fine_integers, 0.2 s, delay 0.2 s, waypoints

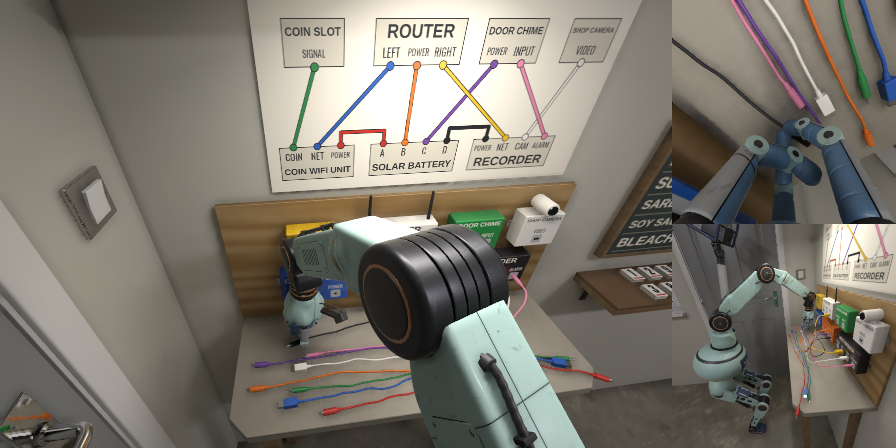R 526 214 797, -3 5 -100, -46 88 6, 12, tips 0 27 100, 6 4 145, -6 3 145. Base. Head -8 34. Camera 69 199 1428, 82 -11 -56, -13 -99 0
52619,21398,79692,7474,-30372,-859,1203,0,2747,10015,649,374,14511,-638,308,14529,0,0,0,-1318,5947

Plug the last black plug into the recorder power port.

52224,18424,86692,4147,-31029,-1020,2056,0,2739,10020,-1332,212,13358,1252,103,13416,-72,4,-4,-1308,5968
